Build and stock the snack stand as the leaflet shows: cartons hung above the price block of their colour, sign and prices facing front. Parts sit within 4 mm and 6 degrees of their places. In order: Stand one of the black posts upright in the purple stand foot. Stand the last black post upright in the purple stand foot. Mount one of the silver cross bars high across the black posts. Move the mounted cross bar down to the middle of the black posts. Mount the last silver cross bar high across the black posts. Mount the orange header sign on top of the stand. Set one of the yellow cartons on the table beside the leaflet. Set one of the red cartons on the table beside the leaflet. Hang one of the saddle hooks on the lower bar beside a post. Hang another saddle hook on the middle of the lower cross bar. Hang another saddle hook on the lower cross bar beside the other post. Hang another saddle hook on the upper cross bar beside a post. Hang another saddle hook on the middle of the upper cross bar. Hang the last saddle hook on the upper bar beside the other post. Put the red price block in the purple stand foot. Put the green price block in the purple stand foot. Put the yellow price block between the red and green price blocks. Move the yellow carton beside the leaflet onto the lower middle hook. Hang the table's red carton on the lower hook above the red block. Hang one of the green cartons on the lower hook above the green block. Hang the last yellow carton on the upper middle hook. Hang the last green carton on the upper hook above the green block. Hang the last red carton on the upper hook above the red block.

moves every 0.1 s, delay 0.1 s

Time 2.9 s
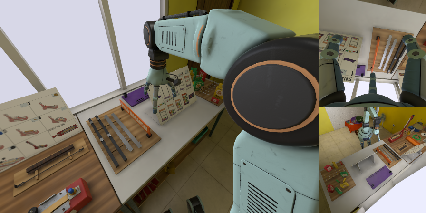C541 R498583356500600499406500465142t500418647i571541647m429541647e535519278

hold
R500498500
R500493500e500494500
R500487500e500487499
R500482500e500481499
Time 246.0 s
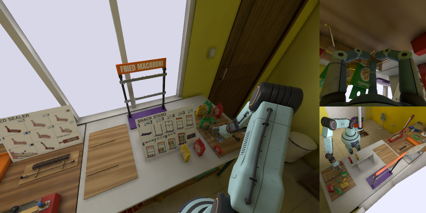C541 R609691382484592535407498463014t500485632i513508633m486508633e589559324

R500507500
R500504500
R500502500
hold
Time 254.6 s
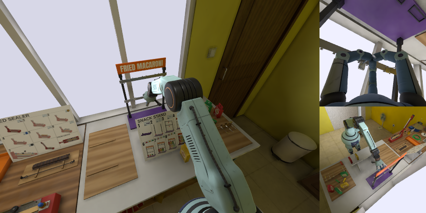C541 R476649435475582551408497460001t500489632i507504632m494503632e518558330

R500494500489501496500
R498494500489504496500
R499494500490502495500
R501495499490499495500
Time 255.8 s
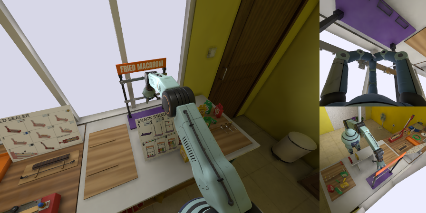C541 R476646434483594530408496461001t500489632i507504632m494503632e516570335

R500504499
R500504500
R500505500
R500506500
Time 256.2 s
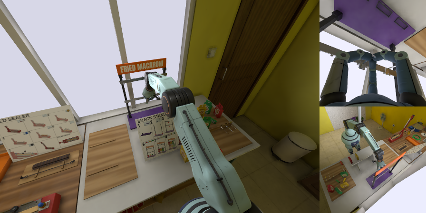C541 R476647434483594529408495461001t500490632i507504632m494503632e516571336

R499506500
R499505500
R500504500
hold
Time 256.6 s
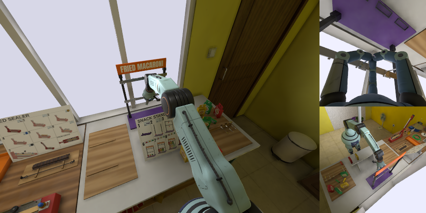C541 R476650434483594529408495461001t500490632i507504632m494503632e516572336

hold
hold
Rt500504497i498497498m501497498
Rt500501500i499500500m501500500
Rt500498500i502501500m498501500
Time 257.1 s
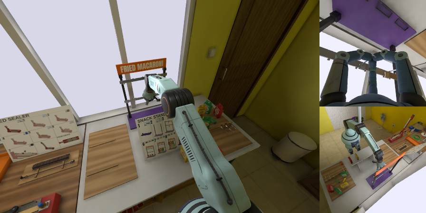C541 R476650434483594529408495461001t500489632i507504632m494503632e516572336

Rt500496500i504502500m496502500
Rt500496499
Rt500497500
Rt500499500i502501500m496502500
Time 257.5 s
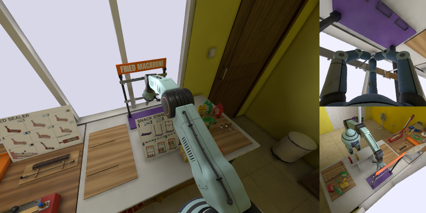C541 R476650434483594529408495461008t500486632i510506632m491505632e516572336

hold
hold
Ri501500501
R500498499
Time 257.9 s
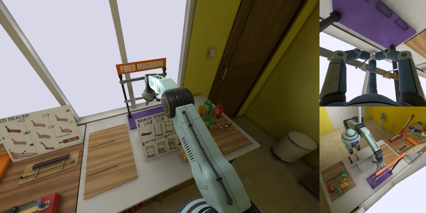C541 R476650434483594529408495461013t500485632i512507632m488507632e516572336

R501495498
R504490493
R507485485t500500501
R518485481500502498500
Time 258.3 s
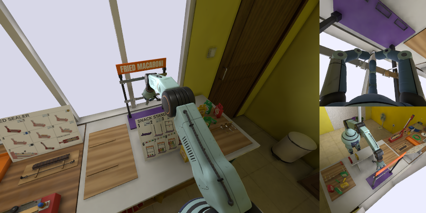C541 R477648432483594529408495461014t500485632i513507633m487507632e516569335

R535491481500504495500
R550497493503506493500
R560499513507509492500
R562500528510509492500
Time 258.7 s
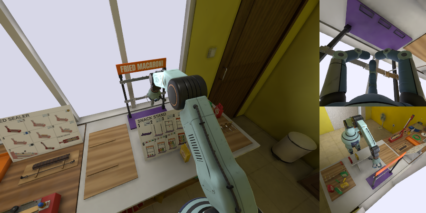C541 R491643426490594532406502466014t500485633i513507633m487507632e522554329

R562499534512509492500
R563497536514508492500
R563495536515507492500
R562493536515506492500
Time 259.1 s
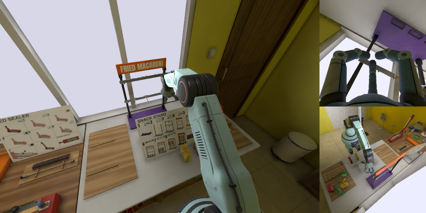C541 R518643440505588548404517480014t500485633i513507633m487507632e530554331

R562492535515505493500
R563490534516504494500
R564489531516502494500
R563489528515501494500
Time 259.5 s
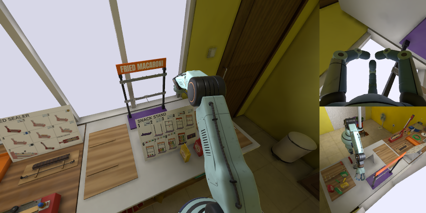C541 R545639455517574565405529492014t500485633i513507633m487507632e539558335

R563489525514500495500
R560491521513498496500
R557492516512496496500
R554496511509495497500
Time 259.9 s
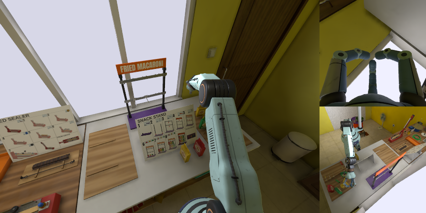C541 R572634465521559578407537498014t500485633i513507633m487507632e551562337

R552498507507494498500
R550502502505493498500
R548505496502493499500
R548511488499492501500
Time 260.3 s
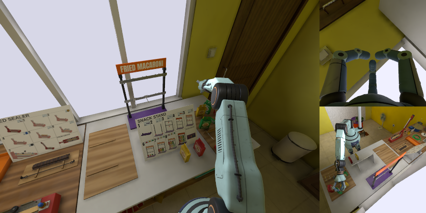C541 R594633468516549586409541494014t500485633i513507633m487507632e564567338

R548516481496491501500
R550523473493492502500
R551529464490492503500
R548531457488493504500
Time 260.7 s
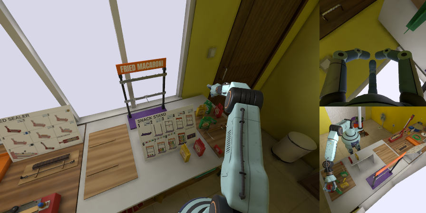C541 R614641460505554584410538481014t500485633i513507633m487507632e579571335

R545532452486495504500
R541531451485497504500
R538531449484498505500
R536532446483499505500
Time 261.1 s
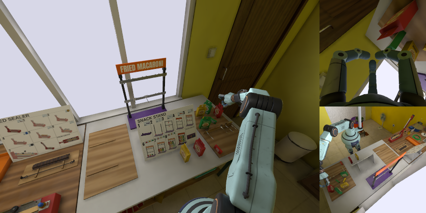C541 R633654440495569572410528467014t500485633i513507633m487507632e592574330

R534531444482501504500
R531532444482502504500
R527534444483502505500
R520538452485501504500
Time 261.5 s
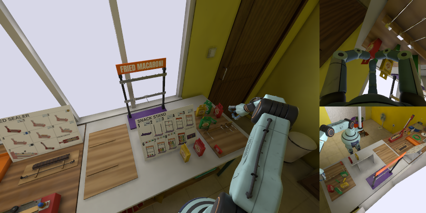C541 R648668415490584553408512463014t500485633i513507633m487507632e602577324

R512542466488501503500
R505538481493501502500
R501527492
R500513499499500500500
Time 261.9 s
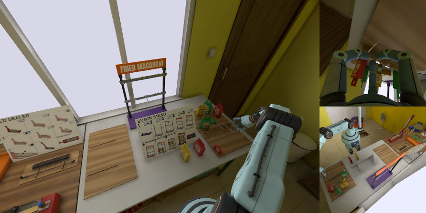C541 R654685399486591538407501464014t500485633i513507633m487507632e608586322

R499505500
hold
hold
hold
